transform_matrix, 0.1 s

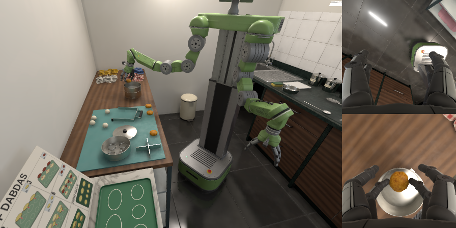R 324 -750 150, 6 -37 -93, -99 -15 0, 86, tips 18 -51 147, 18 50 147, -18 30 147, -18 -30 147. L 343 453 84, 0 0 -100, 0 -100 0, 126, tips 18 74 147, 18 -74 147, -18 -74 147, -18 74 147. Base. Camera 1124 503 708, -63 -56 -54, -68 74 3
right matrix: 0.140 -0.988 0.058 0.324 -0.918 -0.152 -0.368 -0.750 0.372 -0.001 -0.928 0.150; gripper: 0.086; thumb: 0.018 -0.051 0.147; index: 0.018 0.050 0.147; middle: -0.018 0.030 0.147; ring: -0.018 -0.030 0.147
left matrix: 1.000 0.000 -0.002 0.343 0.000 -1.000 0.001 0.453 -0.002 -0.001 -1.000 0.084; gripper: 0.126; thumb: 0.018 0.074 0.147; index: 0.018 -0.074 0.147; middle: -0.018 -0.074 0.147; ring: -0.018 0.074 0.147
base: 0.000 0.000 0.000

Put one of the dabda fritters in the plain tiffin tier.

right matrix: 0.140 -0.988 0.058 0.324 -0.918 -0.152 -0.367 -0.750 0.372 -0.001 -0.928 0.144; index: 0.018 0.051 0.147; middle: -0.018 0.028 0.147; ring: -0.018 -0.028 0.147
left matrix: 1.000 0.000 -0.001 0.343 0.000 -1.000 -0.001 0.453 -0.001 0.001 -1.000 0.084
